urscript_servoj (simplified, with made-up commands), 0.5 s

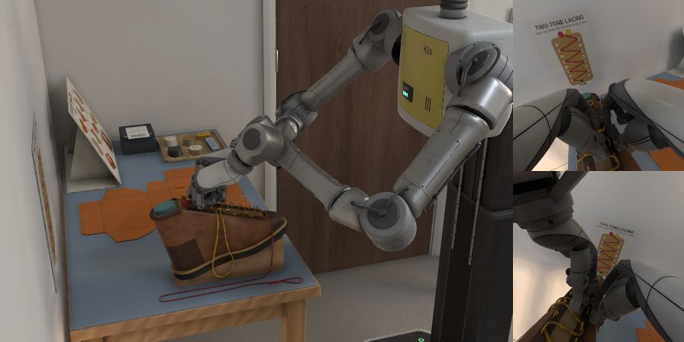R joints 34 32 -56 107 -8 -54 84, 675 -34 198, 39 38 -84, 91 2 42, 0, tips 18 44 123, 20 57 124, 7 47 73, -11 45 64. L joints 42 23 -49 103 20 -74 74, 675 -12 196, 3 -36 -93, -100 -1 -3, 3, tips 17 -36 122, 19 -64 123, 7 -47 80, -11 -44 71. Torso joints 832. Base. Camera 941 1406 935, -24 -88 -41, -96 27 -2
right: servoj([0.5939, 0.5664, -0.9734, 1.8622, -0.1368, -0.9345, 1.4644])
right: rq_move(255)
right: set_thumb([0.018, 0.044, 0.123])
right: set_index([0.020, 0.057, 0.124])
right: set_middle([0.007, 0.047, 0.073])
right: set_ring([-0.011, 0.045, 0.064])
left: servoj([0.7407, 0.4028, -0.8580, 1.7908, 0.3506, -1.2896, 1.2900])
left: rq_move(247)
left: set_thumb([0.017, -0.036, 0.122])
left: set_index([0.019, -0.064, 0.123])
left: set_middle([0.007, -0.047, 0.080])
left: set_ring([-0.011, -0.044, 0.071])
set_torso([0.832])
set_base([0.000, 0.000, 0.0000])

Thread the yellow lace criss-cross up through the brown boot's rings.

right: servoj([0.5939, 0.5667, -0.9733, 1.8631, -0.1366, -0.9350, 1.4644])
right: set_thumb([0.018, 0.048, 0.121])
right: set_index([0.020, 0.053, 0.122])
right: set_middle([0.007, 0.047, 0.072])
left: servoj([0.7404, 0.4028, -0.8582, 1.7894, 0.3514, -1.2893, 1.2901])
left: rq_move(255)
left: set_thumb([0.019, -0.045, 0.122])
left: set_index([0.019, -0.057, 0.124])
left: set_middle([0.007, -0.047, 0.081])
